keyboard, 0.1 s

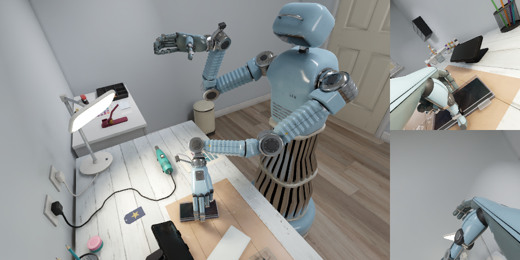R -98 194 803, -27 32 -91, -93 -33 15, 108, tips 16 23 126, 25 155 127, 7 155 127, -11 156 122, -28 156 103. L -49 721 490, -3 100 -7, -8 7 99, 77, tips 16 -41 127, 26 -134 127, 7 -134 127, -10 -63 66, -21 -61 58. Camera 1502, -5 57 82, 100 9 0

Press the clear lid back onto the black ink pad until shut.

L> x2
